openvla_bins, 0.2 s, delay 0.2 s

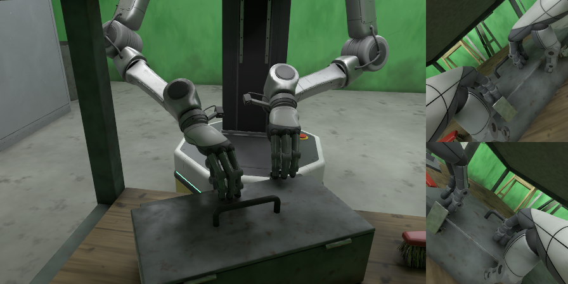R 26 98 705, 18 98 8, 42 -1 -91, 52, tips 13 16 134, 24 85 136, 7 85 135, -11 86 131. L 146 62 765, -1 100 8, 7 -8 99, 53, tips 13 -16 134, 25 -85 136, 6 -85 135, -11 -86 131. Camera 506, -1 -91 -41

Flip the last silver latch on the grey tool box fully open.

128 128 128 128 128 128 129 128 128 128 128 128 128 128 129 128 128 128 128 127 130 134 128 128 128 130 128 128 128 128 128 128 128 128 128 128 128 128
